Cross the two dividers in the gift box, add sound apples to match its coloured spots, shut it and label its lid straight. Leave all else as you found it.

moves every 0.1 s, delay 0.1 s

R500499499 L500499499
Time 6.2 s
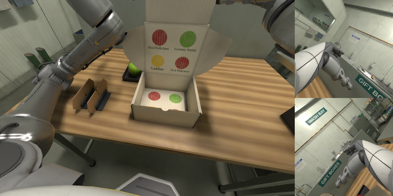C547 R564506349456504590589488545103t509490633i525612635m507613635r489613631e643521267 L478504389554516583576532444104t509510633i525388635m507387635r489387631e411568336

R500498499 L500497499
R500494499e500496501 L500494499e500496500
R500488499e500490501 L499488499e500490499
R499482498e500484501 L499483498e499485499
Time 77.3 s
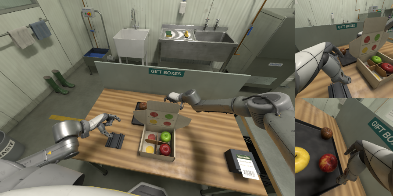C547 R548670389497599514434487574059t510499634i516602636m507547580r489544571e606575303 L459642324556583498474515405052t511495634i517402636m507453580r489457571e362597238

R500524502
R500520502
R500512501
hold
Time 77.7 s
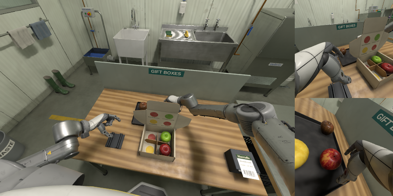C547 R548681391497599514435487575059t510499634i516602636m507547580r489544571e601587301 L459642324556583498474515405052t511495634i517402636m507453580r489457571e362597238

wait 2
Rt500503500
Rt501506500i500497499
Rt501506500
Rt501506501i500496500
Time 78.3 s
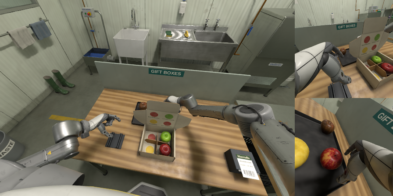C547 R548681391497599514435487575054t511503634i516600635m507547580r489544571e601587301 L459642324556583498474515405052t511495634i517402636m507453580r489457571e362597238

Rt501506500i500495500
Rt501505500i501494500
Ri500495500
Rt501504500i500494500
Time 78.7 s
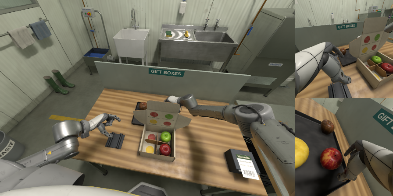C547 R548681391497599515435487575044t512510634i516594635m507547580r489544571e601587301 L459642324556583498474515405052t511495634i517402636m507453580r489457571e362597238

Rt501504500i500494500
Rt501504500i500495500
Rt500503500i500495500
Ri500495500
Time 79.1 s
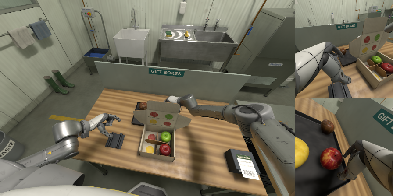C547 R548680391497599515435487575037t513514634i516587635m507547580r489544571e601587301 L459642324556583498474515405052t511495634i517402636m507453580r489457571e362597238

Ri500495500
Rt500501500i500495500
Rt500502500i500495500
Rt500503500i500496500
